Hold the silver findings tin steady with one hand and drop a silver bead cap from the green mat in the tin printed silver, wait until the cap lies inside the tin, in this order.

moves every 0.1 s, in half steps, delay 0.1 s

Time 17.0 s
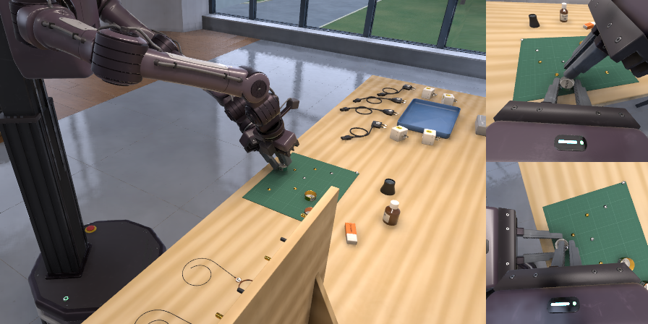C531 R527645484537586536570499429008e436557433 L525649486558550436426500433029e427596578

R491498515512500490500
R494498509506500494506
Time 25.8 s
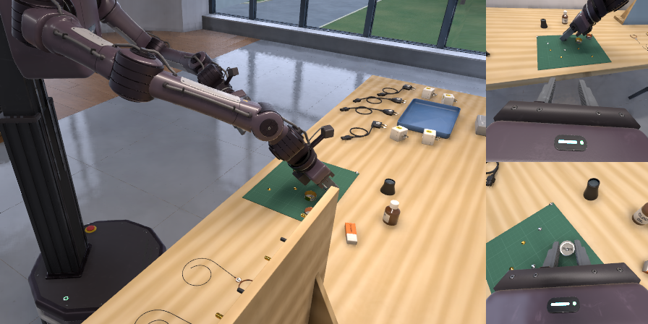C531 R555650462562573529542500409030e441569442 L503634510558550436426500433045e413608614

R497496502
hold
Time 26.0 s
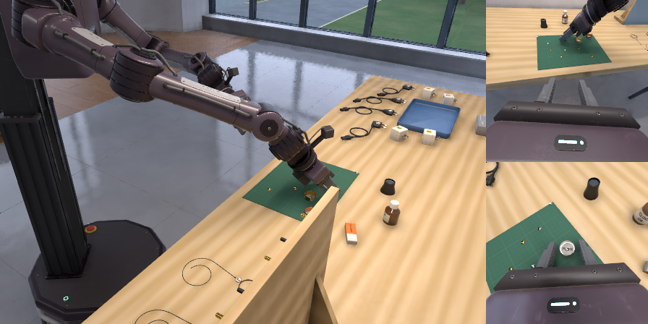C531 R555650462562573529543500409045e441569442 L503634510558550436426500433045e413608614

hold
R493488500
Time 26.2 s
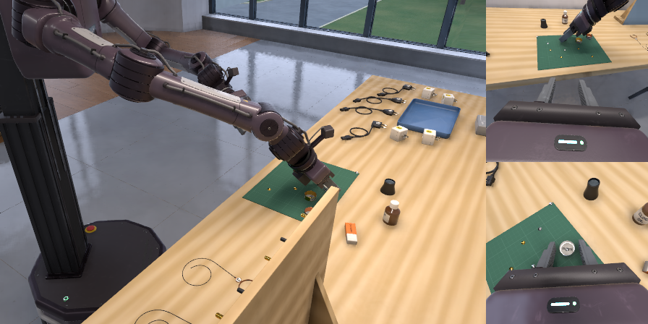C531 R555650462562573529542500409045e441569442 L503634510558550436426500433045e413608614

R487476499
R477456494 L497498502
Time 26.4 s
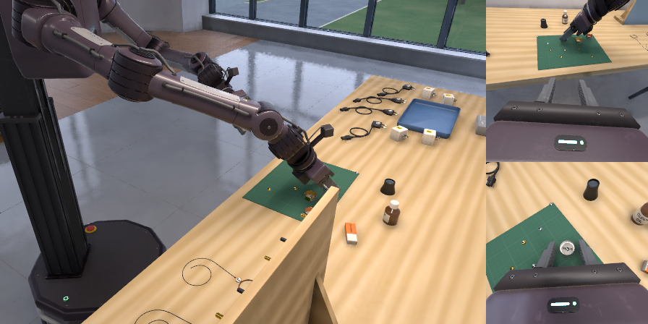C531 R554649462562573529542500409045e440569442 L503634510558550436426500433045e413608614

R464436485
R452426481
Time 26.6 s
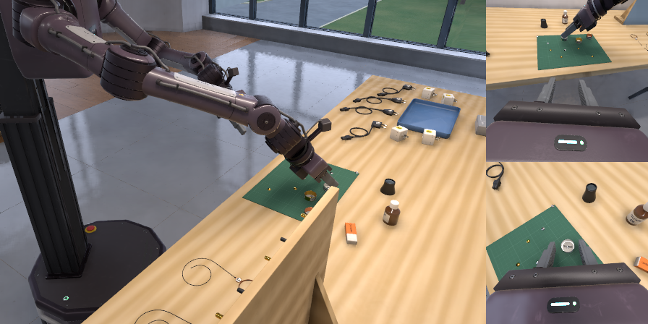C531 R552643461562573529542500409045e438566437 L503634510558550436426500433045e413608614

R447426480
R449436480
